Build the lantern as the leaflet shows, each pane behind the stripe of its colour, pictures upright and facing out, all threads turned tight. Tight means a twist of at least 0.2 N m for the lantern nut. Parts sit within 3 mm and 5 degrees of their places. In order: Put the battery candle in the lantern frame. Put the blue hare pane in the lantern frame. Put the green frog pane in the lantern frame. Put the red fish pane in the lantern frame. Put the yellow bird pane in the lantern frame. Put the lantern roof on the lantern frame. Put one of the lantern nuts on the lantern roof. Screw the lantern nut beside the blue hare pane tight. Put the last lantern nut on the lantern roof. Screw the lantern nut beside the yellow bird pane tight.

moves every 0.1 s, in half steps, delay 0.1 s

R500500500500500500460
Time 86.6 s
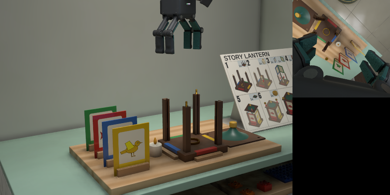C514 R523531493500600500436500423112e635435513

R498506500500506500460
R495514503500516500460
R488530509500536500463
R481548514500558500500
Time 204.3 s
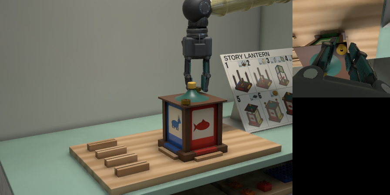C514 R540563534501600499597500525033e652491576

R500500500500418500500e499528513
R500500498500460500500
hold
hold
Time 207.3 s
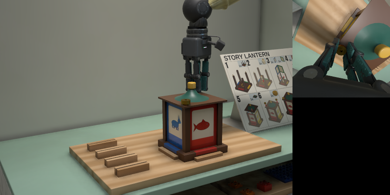C514 R540563535500600500418500443022e649458552

R498500498500612500500e481448441
R498500498500612500500
R498500498500612500500e474448428
R498500498500612500500e474452424
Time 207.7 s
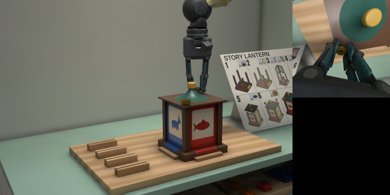C514 R540563535500600499403500523022e645447538

R498500498500612498500e468454419
R498500498502612498500e465456413
R498500498502612498500
R498500498502610500512e460464408
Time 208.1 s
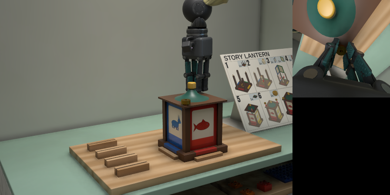C514 R540563535500600499452501588022e638438521

R498500498502582500500
R500500498502538500500
hold
hold
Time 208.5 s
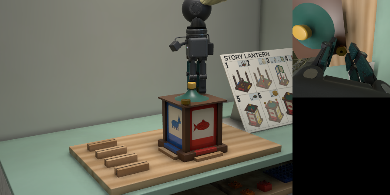C514 R540563535500600500498500600034e634434511

R500500500
hold
hold
hold
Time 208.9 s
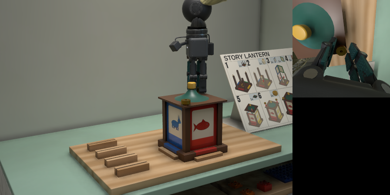C514 R540563535500600500498500600034e634434511

hold
R500498498500454500500e519514541
R500498500500406500500
R501500504500388500500e538536592
R500498500500390500500
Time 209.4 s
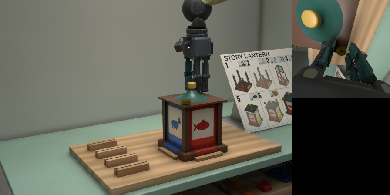C514 R540562535500600500446500584034e640439524

R497498497500390500500e532546585
R498500498500388500500
R500502502500388500500e525554579
R500500500500388500500
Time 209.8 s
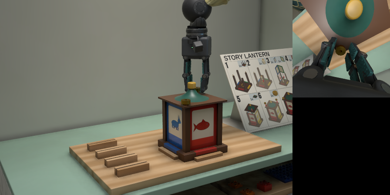C514 R540562535500600500401500516034e646449541

R500500498500388498500e519556570
R500500498500388498500
R500502500500388500500e514554558
R500500498500390500500
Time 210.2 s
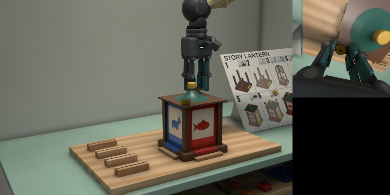C514 R540562535500600500422500438034e649461555

R500500498500388500500e510554549
R500500498500388500500
R500502498500388500500e507552541
R502500498500388500500
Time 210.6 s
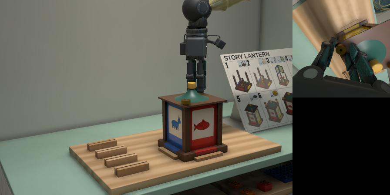C514 R540562535500600500494500400034e651471564

R502500498500390500500e505546532
R500500498500392500500
R500502500500394500500e500544527
R500500500500394500500
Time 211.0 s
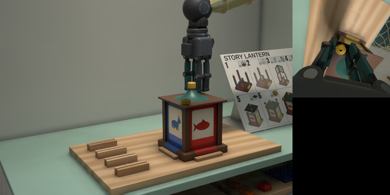C514 R540562534500600500568500426034e652481570

R500500498500392500500e499542523
R500500498500394500500
R500500500500394500500e498538519
R500500500500392500500
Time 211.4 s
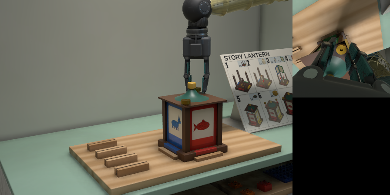C514 R540562534500600499600500498034e652489575

R500500500500394500500e497534517
R500500500500394500500
R500500500500416500500e501526512
R500500498500460500500
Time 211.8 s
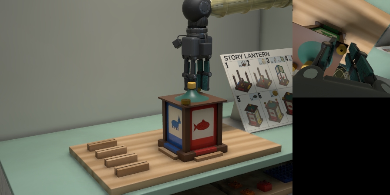C514 R540563535500600499576500565034e652495578

hold
hold
R500500500500500500480
hold
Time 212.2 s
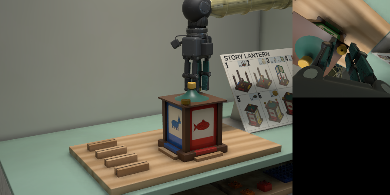C514 R540562534500600499573500569033e651496578

hold
hold
hold
hold
R499500496500546500500e499488494
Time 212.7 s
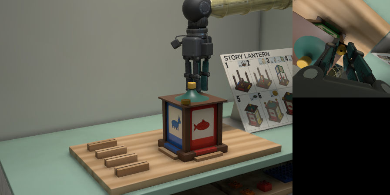C514 R540563535501600499573500569022e652496578

R499500496500590500500
R499500496500604500500e501468485
R499500496500606500500e501470485
R499500496500608500500
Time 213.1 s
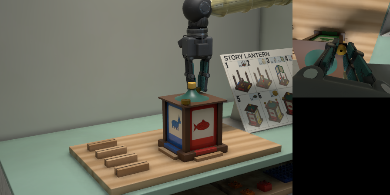C514 R540563535500600499600500505022e652490575

R499500496500608500500e498464480
R499500496500608500500
R499500496500606500500e498464480
R499500496500606500500
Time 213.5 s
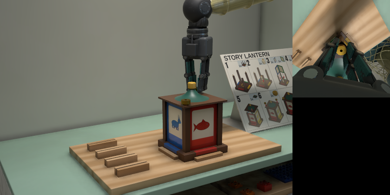C514 R540563535500600500573500432022e652482571

R497500497500608500500e497462476
R497500497500608500500
R497500497498610500500e496458470
R497500497498612500500
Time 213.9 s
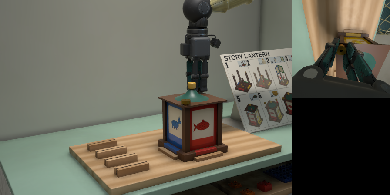C514 R540563535500600500501500400022e652473565

R497500497500612500500e492454463
R497500497500612500500
R497500497500614500500e488452455
R497500497500612500500
